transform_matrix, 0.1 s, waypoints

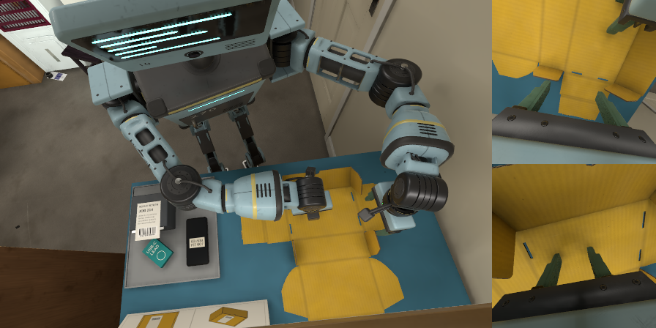R 524 156 19, 5 16 -99, 25 95 17, 49. L 615 292 107, 4 -1 -100, -97 26 -4, 86. Base. Camera 618 -30 798, -38 6 -92, 36 93 -9
right matrix: -0.968 0.246 0.048 0.524 0.250 0.955 0.162 0.156 -0.006 0.168 -0.986 0.019; gripper: 0.049
left matrix: -0.257 -0.966 0.038 0.615 -0.966 0.257 -0.013 0.292 0.002 -0.040 -0.999 0.107; gripper: 0.086
base: 0.000 0.000 0.000

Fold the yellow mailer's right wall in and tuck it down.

right matrix: -0.968 0.248 0.044 0.525 0.251 0.951 0.179 0.157 0.002 0.184 -0.983 0.006; gripper: 0.050
left matrix: -0.257 -0.966 0.012 0.674 -0.966 0.257 -0.004 0.280 0.001 -0.012 -1.000 0.097; gripper: 0.095
